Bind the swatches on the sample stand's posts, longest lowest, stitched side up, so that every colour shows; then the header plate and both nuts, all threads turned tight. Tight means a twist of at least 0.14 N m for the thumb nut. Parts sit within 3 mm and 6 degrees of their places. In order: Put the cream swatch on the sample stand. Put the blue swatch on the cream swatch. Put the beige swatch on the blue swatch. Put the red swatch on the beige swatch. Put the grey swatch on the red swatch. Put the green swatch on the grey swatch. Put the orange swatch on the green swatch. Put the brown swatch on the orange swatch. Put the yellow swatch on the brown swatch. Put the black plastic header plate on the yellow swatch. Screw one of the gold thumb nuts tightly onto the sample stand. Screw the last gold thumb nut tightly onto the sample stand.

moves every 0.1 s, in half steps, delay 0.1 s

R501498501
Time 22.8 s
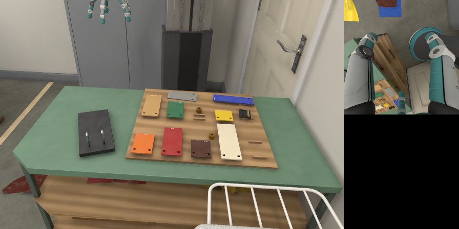C535 R436577544500600500599500511158t500410647i585472647m553573647r447573647l415472647e493438581

B502497500
B509489500
B518479500
B525469500
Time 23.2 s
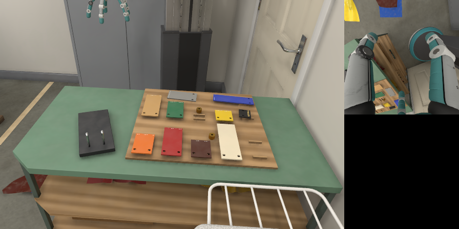C535 R434576542500600500599500511158t500410647i585472647m553573647r447573647l415472647e492438579

B531461500
B536456500
B538454500
B537454500
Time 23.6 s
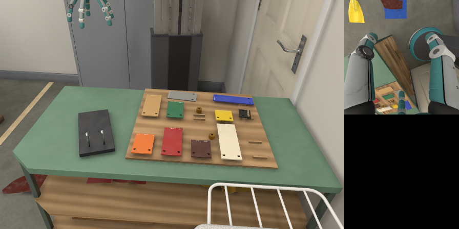C535 R417577525500600500599500511158t500410647i585472647m553573647r447573647l415472647e477438564

B535457500
B530463500
B524471500
B516480500
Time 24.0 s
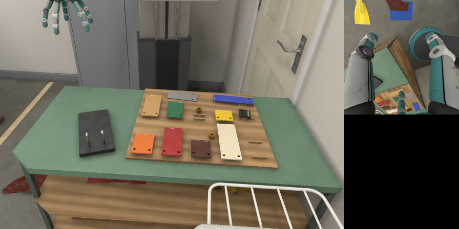C535 R401577508500600500599500511158t500410647i585472647m553573647r447573647l415472647e460438547

B508490499
hold
hold
hold
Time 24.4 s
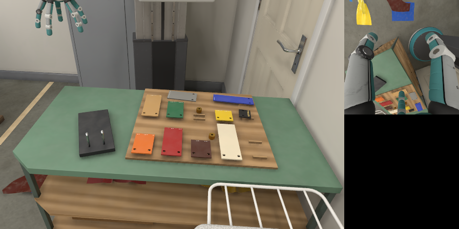C535 R398576505500600500599500511158t500410647i585472647m553573647r447573647l415472647e455438542

hold
hold
hold
hold
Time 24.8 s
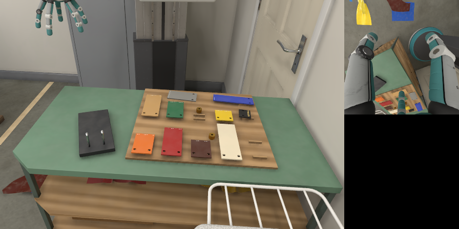C535 R398577505500600500599500511158t500410647i585472647m553573647r447573647l415472647e455438542

hold
R501502501
R501514501e500514500
R501526501e501530501
R501538501e500540500
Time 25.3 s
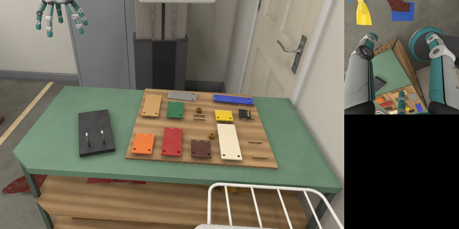C535 R398579505500600500599500511158t500410647i585472647m553573647r447573647l415472647e454439542

R501546501e497544497
R501548501e494546497
R501546501e497544497
R501542499e499542499
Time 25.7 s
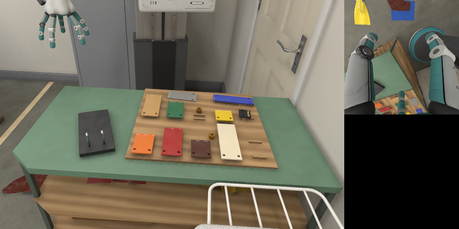C535 R398590505500600500599500511158t500410647i585472647m553573647r447573647l415472647e454449541

R503538500e500540500
R501534501e501538501
R501534501e501538501
R501536501e500540500
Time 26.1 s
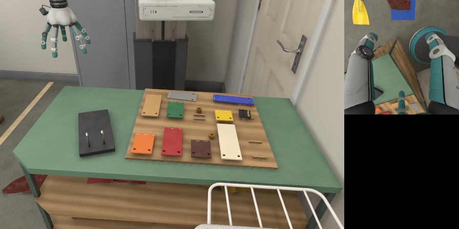C535 R398599505500600500599500511158t500410647i585472647m553573647r447573647l415472647e454458541

R501540501e500540500
R501540501e500540500
R501538501e500540500
R500536500e501540501
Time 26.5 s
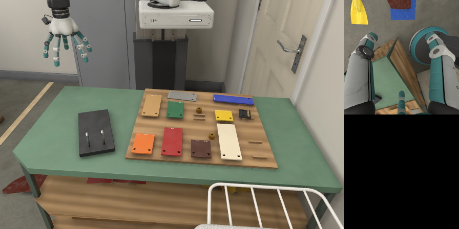C535 R398608505500600500599500511158t500410647i585472647m553573647r447573647l415472647e454467541

R500532500e504538502
R501524501e507532504
Re506518503
hold
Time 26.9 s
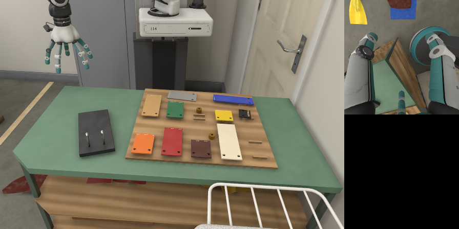C535 R398614505500600500599500511158t500410647i585472647m553573647r447573647l415472647e455475542

hold
hold
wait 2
Ri503499499l497499499
Ri511497495l489497495
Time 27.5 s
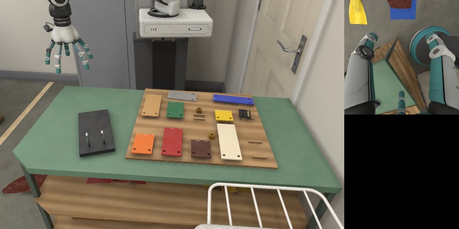C535 R398614505500600500599500511158t500410647i586472647m553573647r447573647l414472647e455476542

Ri513496493l486496493
Ri522493485l478493485
hold
Ri513496490l488496491
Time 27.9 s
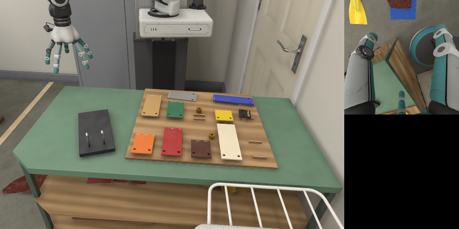C535 R398614505500600500599500511158t500410647i604466636m553573647r447573647l396466636e455476542

Ri506498495l494498495
hold
Rt500501500
R509492495500504500500t500504500m498497500r502497500
R520480486500512500500t500507500m496494500r504494500
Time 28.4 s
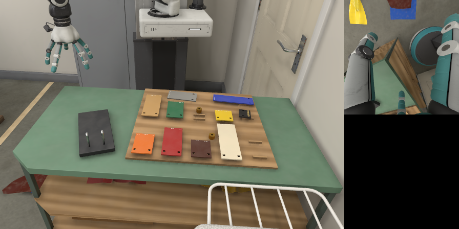C535 R398614505500600500599500511158t500410647i613463629m553573647r447573647l387463629e455476542

R545472469500522500500t500509500m494492500r506492500
R570472452500534500500t500510500m494492500r506492500
R588478438500544500500t500508500m494492500r506492500
R595490432500550500500t500507500m494491500r506491500
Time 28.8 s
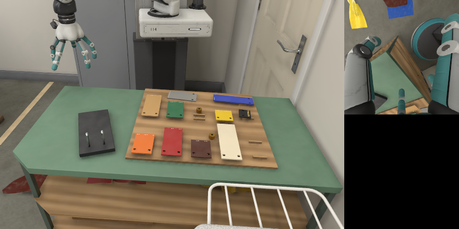C535 R407609498500600500600500494142t500421647i613463629m546564647r454564647l387463629e462473542

R598498432499550499500t500505500m494491500r506491500
R598498432499550499500t500506500m494491500r506491500
R596500433499552499500t500506500m493491500r506491500
R596500430499552499500t500507500m493491500r507491500
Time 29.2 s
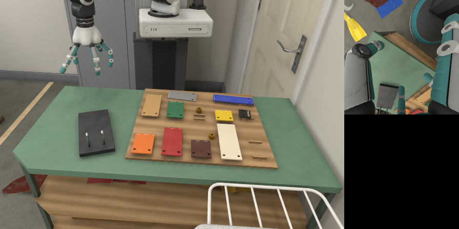C535 R428608482499600500590501457119t500429647i613463629m539553647r461553647l387463629e471471538

R596500430499552499500t500508500m493491500r507491500
R596500430499554499500t500508500m493491500r507491500
R595500432499554499500t500509500m494491500r507491500
R595500432499554499500t500508500m497496500r503496500
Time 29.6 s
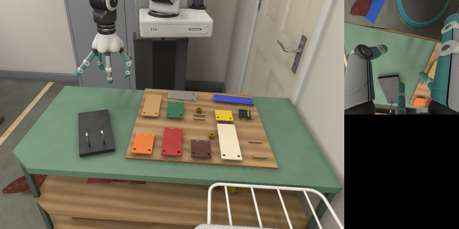C535 R449608466499600500565501424095t500439647i613463629m531542647r469542647l387463629e478472531

R596500430499556499500t500509500m498497500r503497500
R596498430499556499500t500509500
R595498432499558499500t500505500
R595500432497560497500r501499499
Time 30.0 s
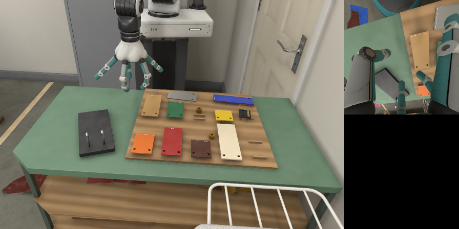C535 R471608450499600500528501404079t500450647i613463629m527538647r473537647l387463629e485475523

R595500429497560497500t500506499i498501502m496495499r503495499l501500501
R594500430500562497500t500503500i499500500m499499500r500499500l501500500
R595500432499564499500t500502500i500500499
R595498432499564499500i501499499l499500499
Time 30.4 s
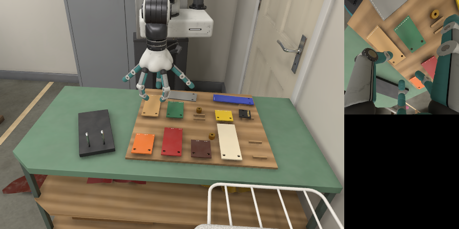C535 R492608435499600501481501402071t500456647i612464630m525535647r475535646l388464630e492481513

R595498432499566499500m501501500r499501500l498499498
R594500430499568499500
R595498432499568499500l496499496
R594498433499568499500
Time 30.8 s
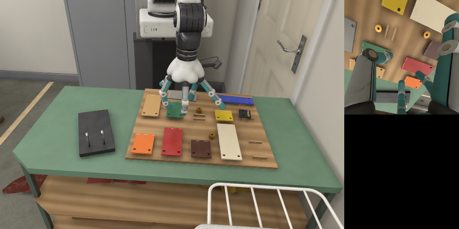C535 R513608418499600501435500424073t500455647i613463629m526536647r474536647l390464632e501490503

R592502434499570499500
R589506434499572499500
R578508442497568500500
R563510453497564500500
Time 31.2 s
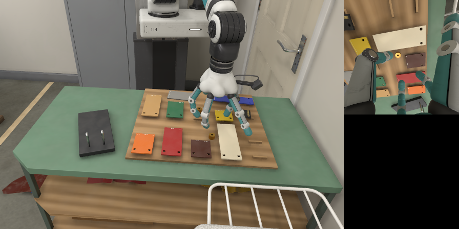C535 R534609403500600501405500468073t500455647i613463629m526536647r474536647l389464631e511505493

R545508469499550499500
R526506481499530499500
R512502492499514499500
R501500499499506499500
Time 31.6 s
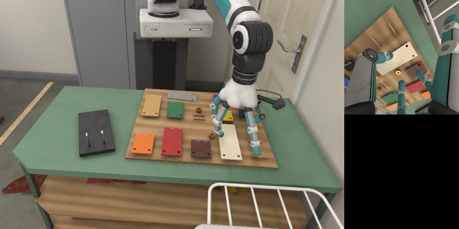C535 R545611395500600501400500505073t500455647i613463629m526536647r474536647l389464631e516518488

hold
hold
hold
hold
hold
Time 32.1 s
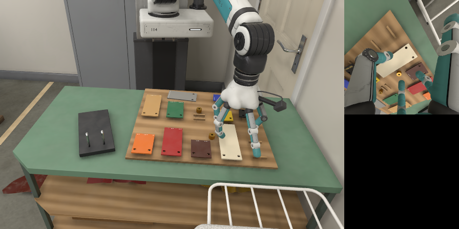C535 R546611394500600500400500508073t500455647i613463629m526536647r474536647l389464631e517519488

R496496504
hold
hold
hold
R497516503500498500500
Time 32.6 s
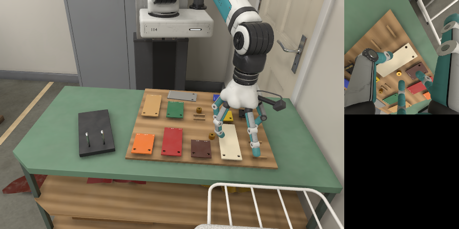C535 R546611394500600500400500508073t500455647i613463629m526536647r474536647l389464631e516518488

R494536506
R491554505
R493560507
R494550506
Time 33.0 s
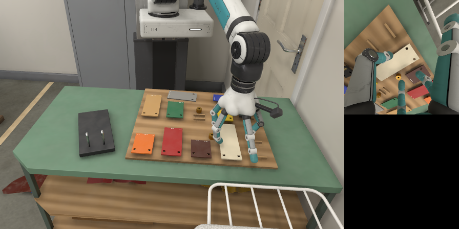C535 R545618395500600500400500507073t500455647i613463629m526536647r474536647l389464631e517521487

R497532503
R497514503
hold
hold
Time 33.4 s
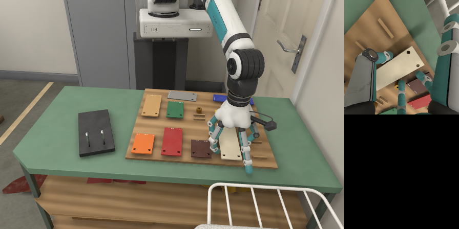C535 R544627395500600500400500507073t500455647i613463629m526536647r474536647l389464631e517524485

Rt500502500m499498500r501498500l498499498
R499498501t500506500m496495500r503496500
Rt500509500m495493500r505493500
Rt500510500m494491500r506492500
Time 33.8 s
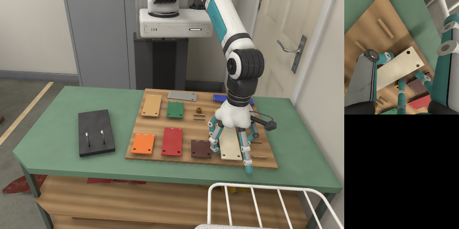C535 R545627395500600500400500507066t500459647i613463629m524533647r475534647l389464631e517524485

Rt500511500m493491500r507491500
Rt500502499m499498499r501499499
Rt500507498i498501502m496495498r503495498l499500499
Rt500507497i495502504m496494497r504494497l502501502
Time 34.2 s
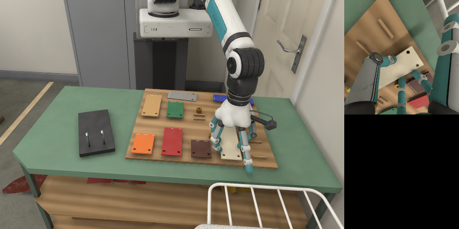C535 R544626395500600500400500507051t500468646i613463629m520528647r480528647l389464631e517524485

R499498501i494502505m495493498l505501504
R499484501t500508497i494502505m496492497r504493498l506502505
R496462504i494502505m496492497l506502505
R480430505i494502505l506502505
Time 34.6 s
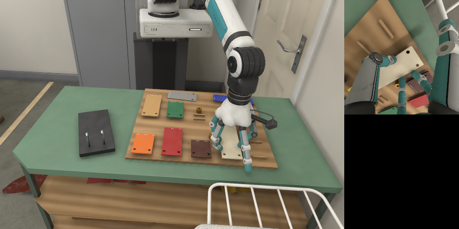C535 R545624395500600500400500507049t500468646i606465635m518527647r482528646l395466636e517524486

R462410506500502500500i494502504
R432416510i494502504
R405438513500502500500i494502504
R389464514500500500500i493502504
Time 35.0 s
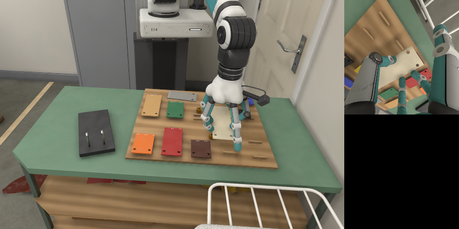C535 R534607397500600500400500508049t500468647i599468640m517527646r482527646l399467639e512511490

R385486516500496500500
R381496517501490501500
R381498517501484501500i497501502
R381498517501482499500
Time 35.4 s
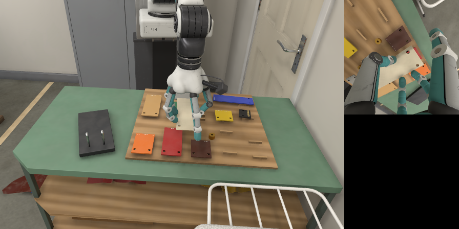C535 R508605400500600500400500503049t500468647i593469643m517527646r482527646l400467640e500502494

R379496515500480500500
R379498515500478500500
R381498517500480500500i501500499
R381498517501480501500
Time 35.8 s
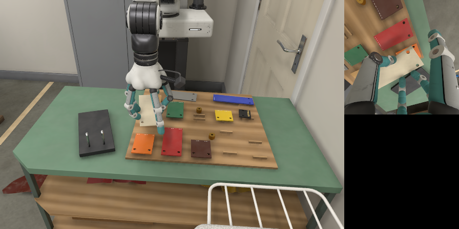C535 R481605404501600500401501487049t500468647i591470645m517527646r482527646l400467640e489498496

R382498516501482501500
R385506516500486500500i498501501
R391512516499490501500
R408516513499494501500
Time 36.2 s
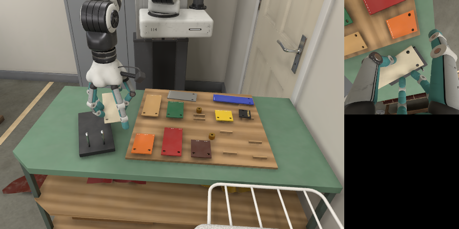C535 R456606407501600500403501474049t500468647i591470644m517527646r482527646l400467640e477498497

R428516511501496501500
R453514509501496501500
R474510505
R489504503
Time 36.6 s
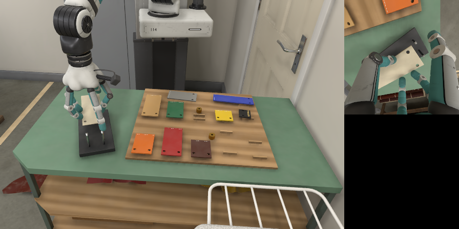C535 R441609409501600501404501471049t500468647i590471645m517527646r482527646l400467640e470502497

hold
hold
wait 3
R503498503
hold
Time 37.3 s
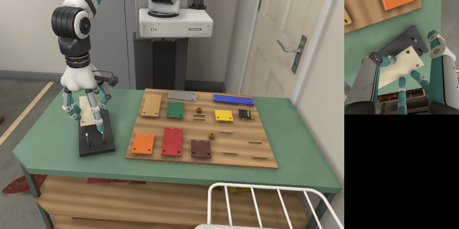C535 R440610409500600500404500471049t500468647i590471645m517527646r482527646l400467640e469502496

R503498503
hold
hold
R507498487
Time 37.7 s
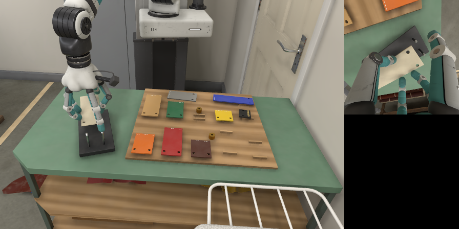C535 R441610410500600501404500471049t500468647i590471645m517527646r482527646l400467640e469502496

R515500472501500501500
R516500471
R512500478501500501500
R506498492
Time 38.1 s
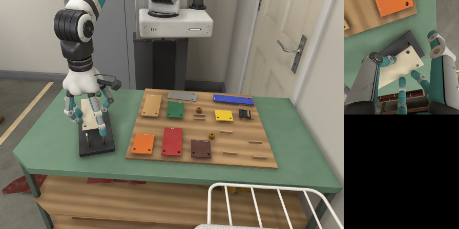C535 R443610405500600501404500471049t500468647i590471645m517527646r482527646l400467640e470506493

R501498499
R500496503499500501500
R500498503
hold
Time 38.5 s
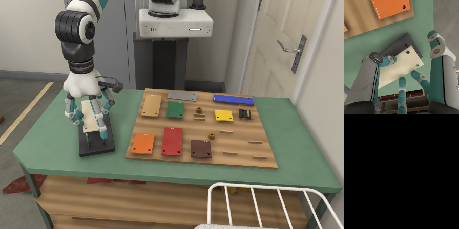C535 R444610403499600502404500471049t500468647i590471645m517527646r482527646l400467640e471507492

hold
hold
R500502503
R501506501
R500508500
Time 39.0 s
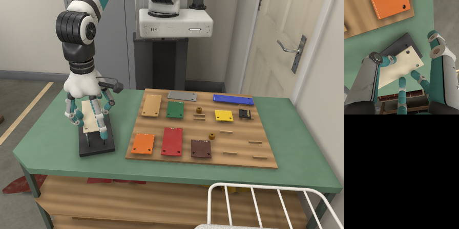C535 R444611403499600501404499471049t500468647i590471645m517527646r482527646l400467640e471507492

R499508501
R500508503
R500508503
R500508503
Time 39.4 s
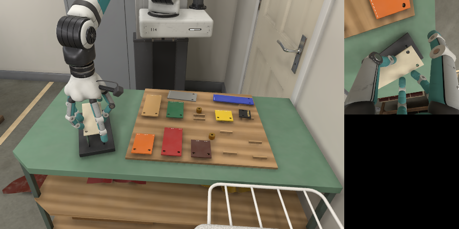C535 R444613403499600501404499471049t500468647i590471645m517527646r482527646l400467640e471509492

R500510503
R500510503
R501508501
hold
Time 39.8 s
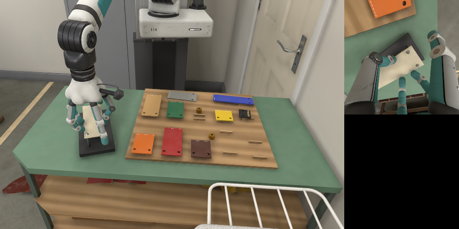C535 R444616403499600502404499471049t500468647i590471645m517527646r482527646l400467640e471510491

hold
R500498503
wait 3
R500502503
R500510503
R500516503
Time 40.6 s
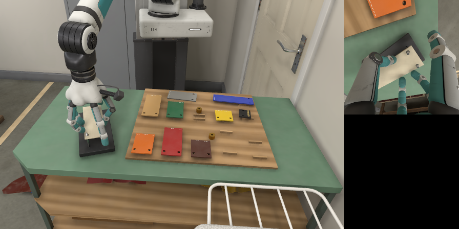C535 R444617403499600501404499471049t500468647i590471645m517527646r482527646l400467640e470510491

R500518500
R500520500
R500522503
R500522503
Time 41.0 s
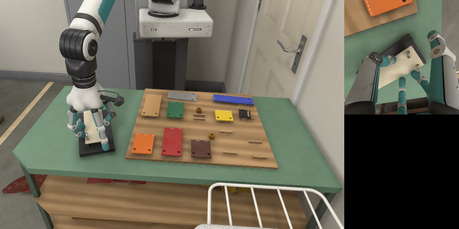C535 R444621403499600502404499471049t500468647i590471645m517527646r482527646l400467640e470512490

R500518503
R500510503
hold
hold
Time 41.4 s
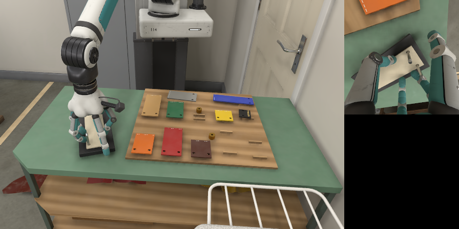C535 R444625403499600501404499471049t500468647i590471645m517527646r482527646l400467640e470515489

hold
Rt500507497i502499499m498494498r502495498
Rt500499499i511496494m503500499r498500499l495498496
Rt500491500i513496492m507507500r493507500
Rt500488500i518494487m509509500r491509500l490497491
Ri514496489m507508501r493508501l491497492
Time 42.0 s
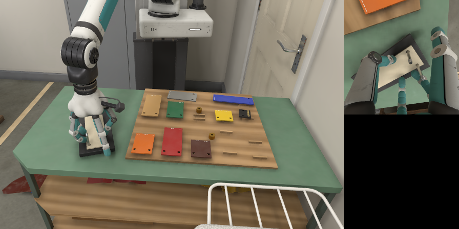C535 R444626403499600501404499471053t500465646i598468641m520528646r480528646l396466637e470514489

Ri510497492
R501498501
hold
R500488503
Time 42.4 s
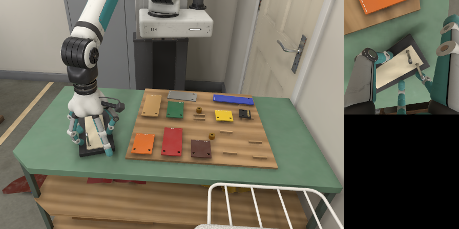C535 R444625403499600501404499471073t500455646i613464629m526536647r474536647l388463630e470515489

R500470503
R507444504
R520416512500498500500
R546418525500492500500
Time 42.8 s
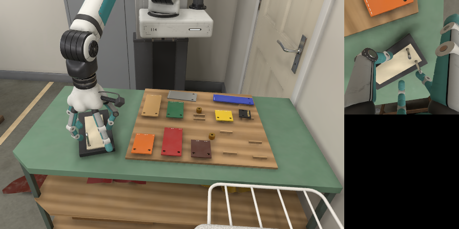C535 R445619403499600501404499471074t500455646i613463629m527536647r474536647l388463630e471511491

R581444542501486499500
R605472552501484499500
R612488556500480500500
R610496558500478500500
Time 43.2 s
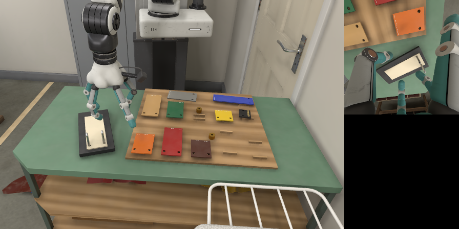C535 R461607411499600501407499463074t500455646i613463629m527536647r473536647l388463630e479496499

R609498556501476499500
R609498556501474499500
R610498558501472499500
R610498558500472497500
